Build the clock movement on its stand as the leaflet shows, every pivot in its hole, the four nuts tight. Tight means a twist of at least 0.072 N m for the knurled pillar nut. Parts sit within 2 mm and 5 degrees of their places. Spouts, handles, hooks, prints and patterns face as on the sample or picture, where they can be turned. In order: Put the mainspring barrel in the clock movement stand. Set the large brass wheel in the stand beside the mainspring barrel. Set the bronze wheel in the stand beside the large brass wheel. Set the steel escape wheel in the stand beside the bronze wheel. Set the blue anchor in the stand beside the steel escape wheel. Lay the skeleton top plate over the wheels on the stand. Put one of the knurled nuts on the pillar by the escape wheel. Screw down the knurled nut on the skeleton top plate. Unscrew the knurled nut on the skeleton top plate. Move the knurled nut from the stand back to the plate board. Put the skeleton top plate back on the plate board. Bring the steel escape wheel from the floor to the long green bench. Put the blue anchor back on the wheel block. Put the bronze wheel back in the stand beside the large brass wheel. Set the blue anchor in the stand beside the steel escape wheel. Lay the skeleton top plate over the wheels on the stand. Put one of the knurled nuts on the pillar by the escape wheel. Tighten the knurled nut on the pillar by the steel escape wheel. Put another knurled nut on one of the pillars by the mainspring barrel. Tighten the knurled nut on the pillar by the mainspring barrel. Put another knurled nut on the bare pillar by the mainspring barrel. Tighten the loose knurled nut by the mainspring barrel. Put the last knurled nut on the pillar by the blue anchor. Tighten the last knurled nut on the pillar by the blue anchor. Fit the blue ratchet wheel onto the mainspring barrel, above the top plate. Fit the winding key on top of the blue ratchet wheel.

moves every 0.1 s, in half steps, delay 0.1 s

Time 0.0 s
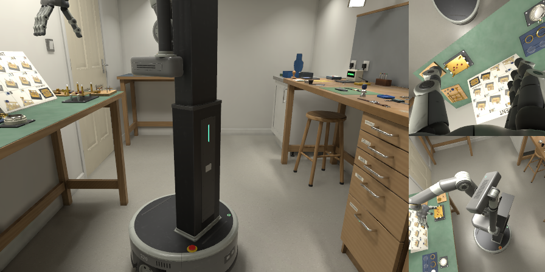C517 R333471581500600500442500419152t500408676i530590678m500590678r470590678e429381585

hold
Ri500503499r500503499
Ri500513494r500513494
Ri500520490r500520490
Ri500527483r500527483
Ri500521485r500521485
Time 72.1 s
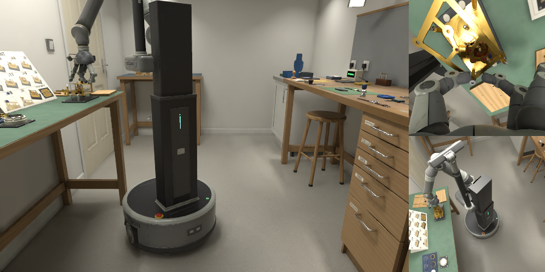C517 R333535639500600500418500557018t500478657i530625657m500519660r470624657e391386646

R560500534t500501501
R528500537
R484502524t500499500
R451500495t500499500
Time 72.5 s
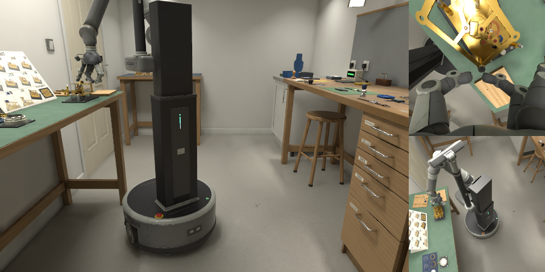C517 R338536645499600500418499557017t500479658i530625657m500520660r470624657e394384649

R445500467
R474498461
R509502475t500504499
R545502506t500503500
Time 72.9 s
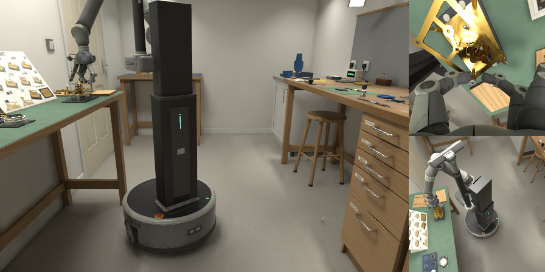C517 R333535639500600500418500557018t500478657i530625657m500519660r470624657e391386646

R560500534
R528500537
R484502524t500499500
R449500494
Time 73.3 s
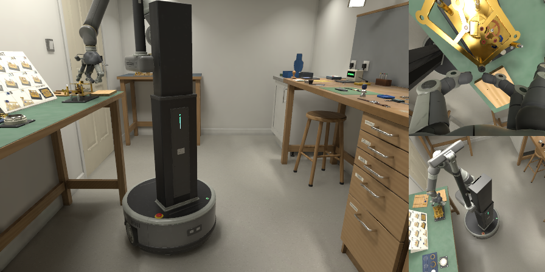C517 R338536645499600500418499557017t500479658i530625657m500520660r470624657e394384649

R444500465
R474498461
R510502476t500504499
R547502508
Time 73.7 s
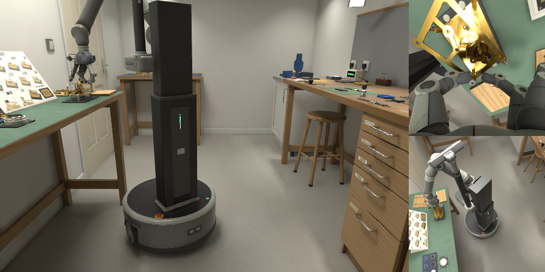C517 R333535639500600500418500557018t500478657i530625657m500519660r470624657e391386646

R562500532t500501501
R543500530
R520502512t500500501
Rt500499500
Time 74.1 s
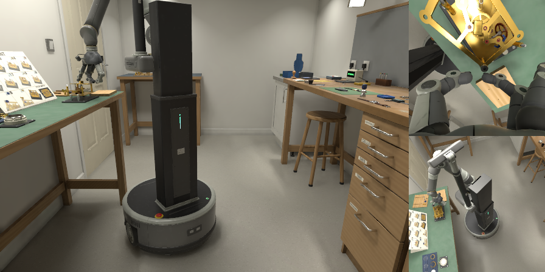C517 R342536644499600500418499558017t500479658i530625657m500520660r470624657e396383648

hold
hold
R480498508
R457498511499500499500
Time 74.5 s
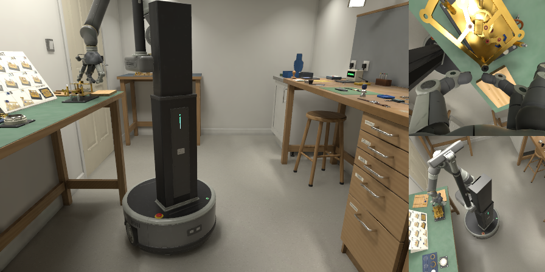C517 R340535644499600500418499557018t500478658i530625657m500519660r470624657e395384648

R445500489
R451502464
R481498460
R519502479t500505499
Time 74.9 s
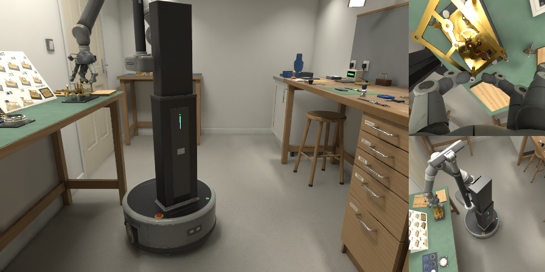C517 R332535639500600500418501557019t500477658i530625657m500519660r470624657e390386647

R551502512
R557500536
R519500537
R474500519t500499500
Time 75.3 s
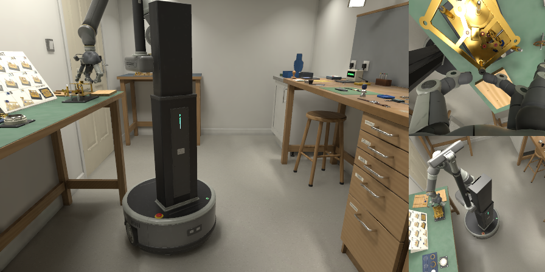C517 R340535644500600499418500557017t500479658i530625657m500520661r470624657e394384649

R446500488
R450502462
R479498461
R522502482t500504499
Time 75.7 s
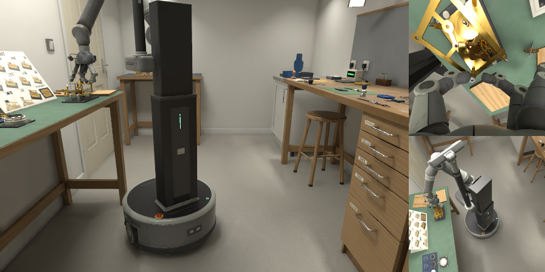C517 R332535639500600500418501557019t500477658i530625657m500519660r470624657e390386647

R552500514
R556500535
R519502537m500498499
R474502519t500500501
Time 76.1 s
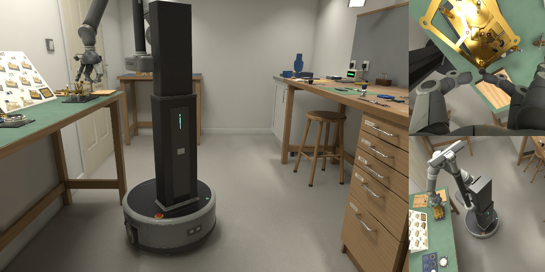C517 R340536644500600499418500557018t500479657i530625657m500520660r470624657e394384649

R446500488
R450500462
R479498461
R519504482t500504499
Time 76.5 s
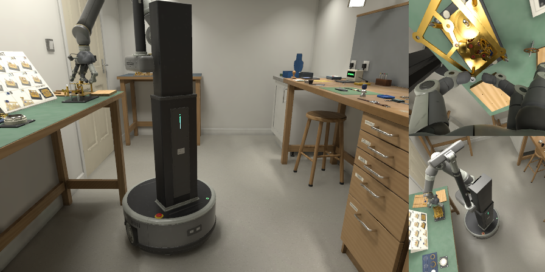C517 R332535639500600500418501557018t500478658i530625657m500520660r470624657e390386647

R551500512
R557500536
R519500537t500499500
R474502519m500497499
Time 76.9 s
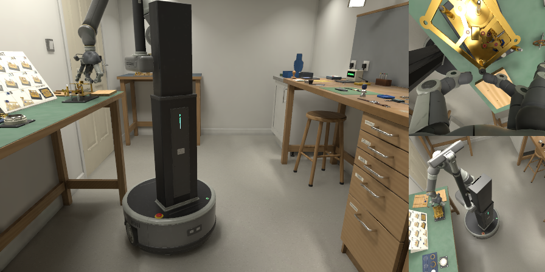C517 R340535644500600499418500557018t500479658i530625657m500520660r470624657e394384649

R446500488
R450500462
R479498461
R520502481t500504499
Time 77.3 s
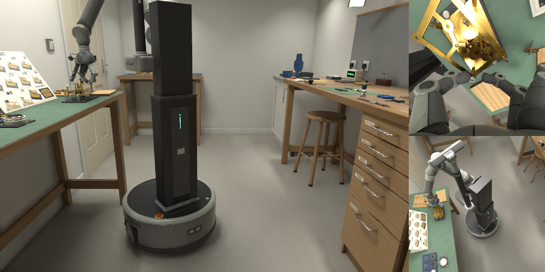C517 R332535639500600500418501557019t500477658i530625657m500520660r470624657e390386647

R552500514
R556500538
R518500536
R473500518
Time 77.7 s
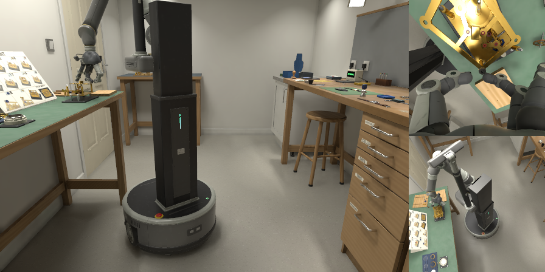C517 R340535644500600499418500557018t500479657i530625657m500520660r470624657e394384649

R448500486t500499501
R450502462
R479498464t500501500
R520502483t500504499
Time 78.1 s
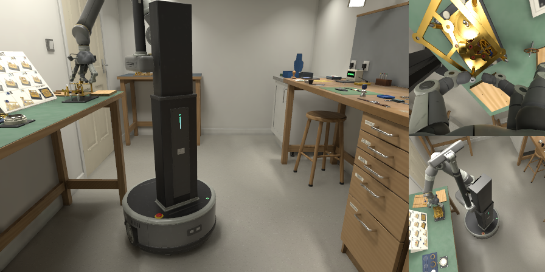C517 R332535639500600500418501557019t500477658i530625657m500520660r470624657e390386647

R552502511
R556500535
R519500537
R476500521t500499500
